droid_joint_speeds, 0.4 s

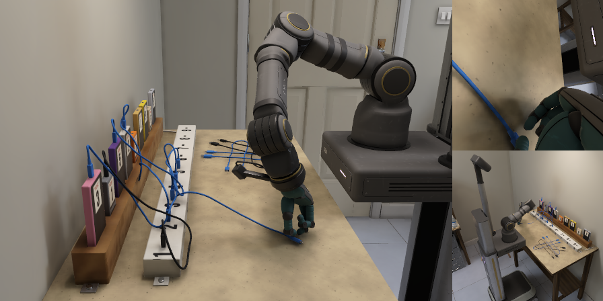R joints 0 65 59 95 140 -72 22, 309 289 828, 1 36 -93, -71 -65 -26, 4, tips 15 26 90, 15 50 91, 5 37 62. Torso joints 564. Base. Camera 472 986 1243, -3 -94 -33, -100 3 1

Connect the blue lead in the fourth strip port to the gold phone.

[-0.05, 0.05, -0.02, -0.10, -0.01, -0.03, -0.02, 0.96, 0.000, 0.001, -0.001, 0.001, 0.002, -0.001, 0.000, 0.000, 0.000, 0.000, 0.000, 0.000, 0.000]
